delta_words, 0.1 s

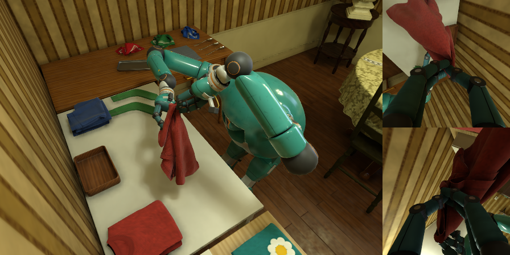R -101 630 635, 0 13 -99, 85 52 7, 0, tips 0 -2 144, 12 -3 144, -12 4 147. L -34 516 611, -66 73 17, -72 -56 -42, 0, tips 0 6 145, 12 -2 146, -12 -5 147. Base. Camera 958, 0 71 71, 100 1 0

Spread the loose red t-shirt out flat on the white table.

R away 4t500525483i500483490m500476486 L right 1 tipaway 0t500472482i500521487m500526485 B500500500
